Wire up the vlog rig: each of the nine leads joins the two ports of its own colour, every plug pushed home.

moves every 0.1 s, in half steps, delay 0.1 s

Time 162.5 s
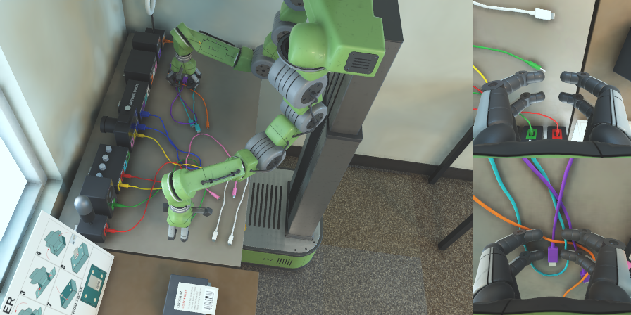C555 R470834566499600500401499513025t519480630i518521630m482520630r482480631e545786554 L480816401500600500489500401021t519518631i518481631m482481631r482519631e540773444

Ri500500501
hold
Rt500503501i500498501m500498501r500503500
R506508499t500504501i500496501m500495501r500505500
R506510499m500495500r500505500
R504512500t500499500i500495500m500495500r500505500
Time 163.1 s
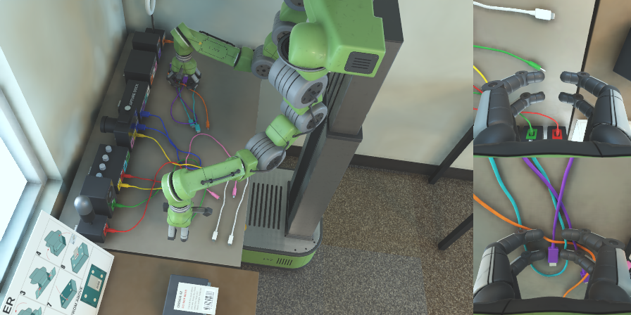C555 R470834566499600500401499513023t519482631i518520631m482519631r482483631e546786554 L480816401500600500489500401021t519518631i518481631m482481631r482519631e540773444

Ri500501500m500495500r500505500
Ri500501500m500495500r500505500
Ri500499500m500499499r500501499
Rt500506498i500490497m500490496r500509495
Rt500514493i500479489m500479488r500520487
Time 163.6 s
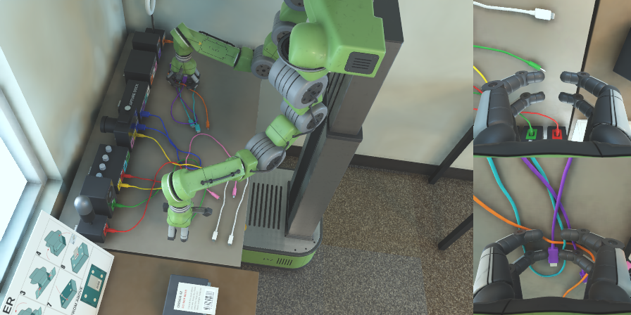C555 R470835566499600500401499513022t519481630i518518629m482517630r482487630e545786554 L480816401500600500489500401021t519518631i518481631m482481631r482519631e540773444

Rt500521487i500470479m500470478r500529477
Rt500520488i500475481m500467476r500531475
Rt500513494i500482489r500532475
Rm500467476r500532474
Ri500481487m500466476
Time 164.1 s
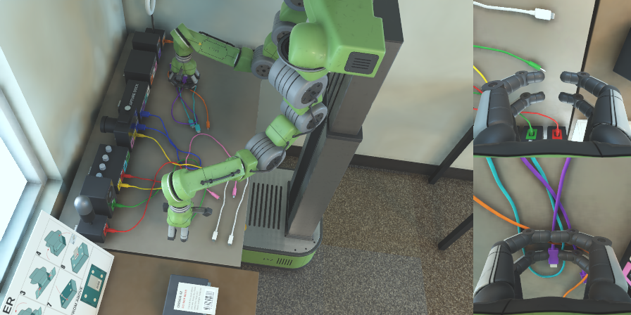C555 R470835566499600501401499513000t519493626i518504625m482516629r482488630e546786554 L480816401500600500489500401021t519518631i518481631m482481631r482519631e540773444

Rt499514491i500479484m500465475r500534473
Rt499514490i500478482m500464474
R507508501t500515490r500535472
Rm500464473
R507508501m500463473
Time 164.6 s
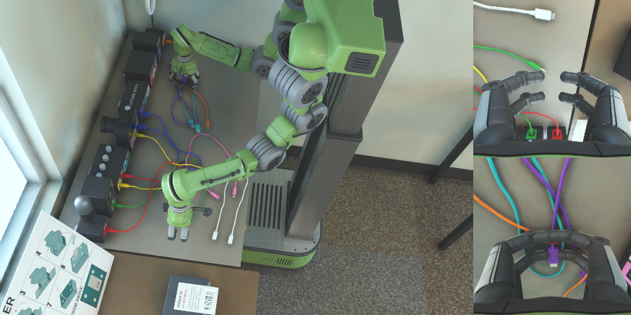C555 R470835566499600501401499513000t518494627i518504627m482516630r482488630e546786554 L480816401500600500489500401021t519518631i518481631m482481631r482519631e540773444

R507504501t500515489i500477480m500463472r500535471
R507498501
R505486502m500462471r500536470
R504474500i500476480r500536469
R503472501t499516488m500462469r500537467
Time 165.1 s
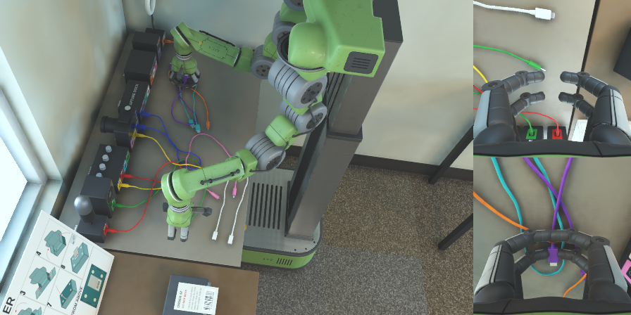C555 R471832566500600500401500513000t519494627i518504627m482515632r482488633e545786554 L479816401500600500489500401021t519518631i518481631m482481631r482519631e540773444

R502480499
Rt500516488i500476479
R500496500
hold
R503498501
Rt500512490i500480483m500465473r500534472
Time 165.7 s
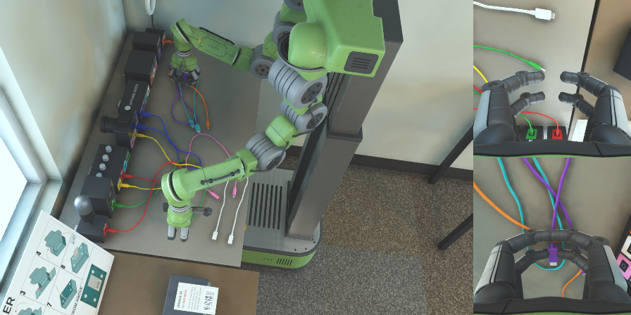C555 R471829566500600500401500513000t519495627i518505627m482515632r482488633e545785554 L480816401500600500489500401021t519518631i518481631m482481631r482519631e540773444

Rt500516499i500491501m500467476r500532475
Rt500503511i500508507
Rt499484511i500513508
Rt499479508i500513507
Rm500468476
Rt500492502i500507505
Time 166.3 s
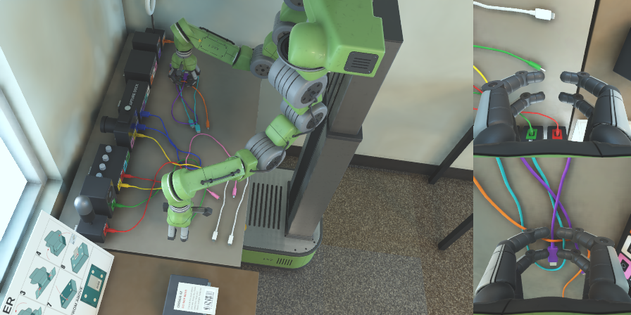C555 R471829566500600500401500513021t518481641i518518638m482514633r482487633e545785554 L480816401500600500489500401021t519518631i518481631m482481631r482519631e540773444

Ri500507505
Ri500506504
Ri500507504
hold
hold
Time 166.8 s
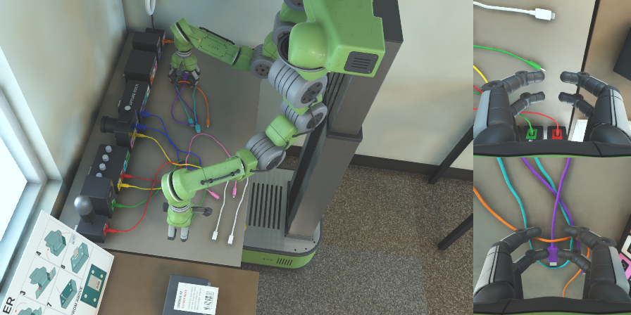C555 R471829566500600500401500513034t518477641i518527644m482514633r482487633e545785554 L480816401500600500489500401021t519518631i518481631m482481631r482519631e540773444

hold
R503492501
R501480502
R500466504500494500500
R496456511500482500500
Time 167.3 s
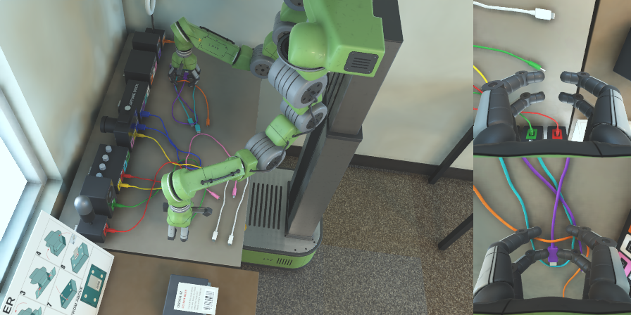C555 R471828566500600500401500513037t518477642i518529646m482514633r482487633e544785554 L480816401500600500489500401021t519518631i518481631m482481631r482519631e540773444

R493460523500458500500
R489470538500436500500
R486484552500420500500
R485494559500410500500
R484498562500406500500
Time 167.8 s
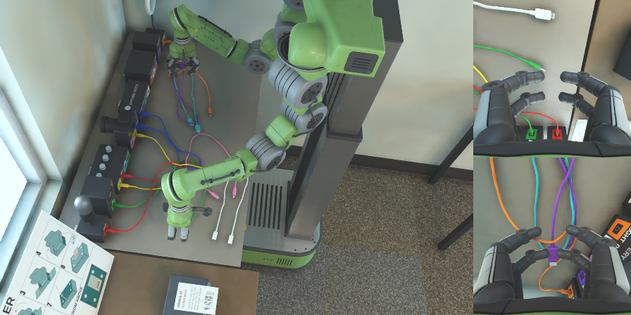C555 R468820574500600500407500464037t518477641i518530646m482514633r482487633e538782558 L480816401500600500489500401021t519518631i518481631m482481631r482519631e540773444

R482498563501406502500
R481498565501406502500
R481500565503408501500
R479506562503418501500
R481516555501432502500
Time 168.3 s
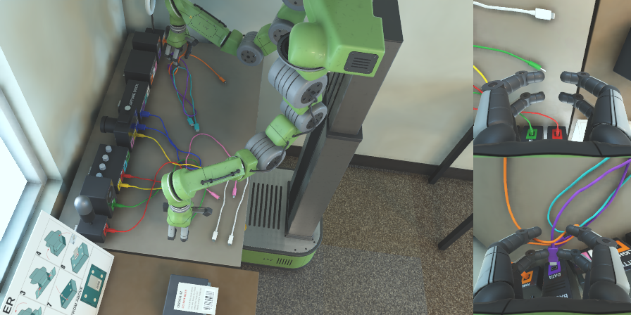C555 R463820591500600500462500407037t518477642i518530646m482514633r482487633e531778564 L480816401500600500489500401021t519518631i518481631m482481631r482519631e540773444

R487530539501456502500
R492540521501478502500
R499536507
R501524502
R502510499
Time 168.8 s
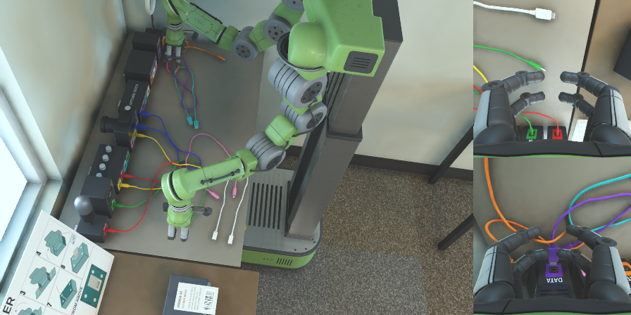C555 R460828598500600499489499401037t518477642i518530646m482514633r482487633e530777567 L480816401500600500489500401021t519518631i518481631m482481631r482519631e540773444

hold
hold
hold
hold
hold
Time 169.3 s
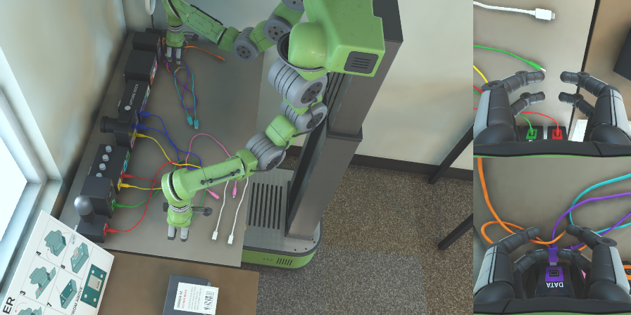C555 R460829598499600500489500401037t518477642i518530646m482514633r482487633e530778566 L480816401500600500489500401021t519518631i518481631m482481631r482519631e540773444

R494496501499500494500
R487494499500498489500
R482492499499498487500
R483494501498500490500
R486494502
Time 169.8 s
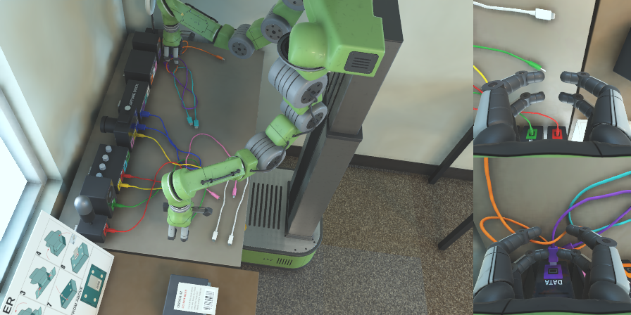C555 R457828598506600499490500401037t518477642i518530646m482514633r482487633e523774569 L480816401500600500489500401021t519518631i518481631m482481631r482519631e540773444

R487496501
R489498500
R487498501
R487498501
R487496501
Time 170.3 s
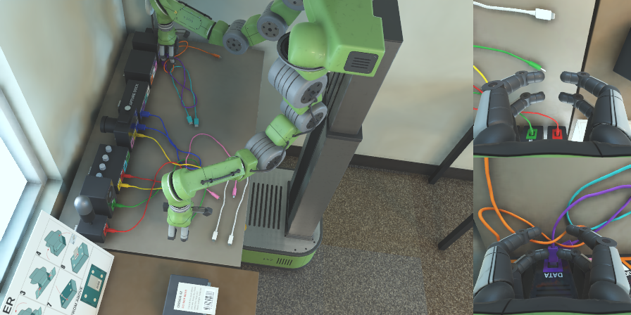C555 R454828598508600498489499401037t518477642i518530646m482514633r482487633e520772570 L480816401500600500489500401021t519518631i518481631m482481631r482519631e540773444

R487496501
R486496502
R484496503
R484496503
R486496502
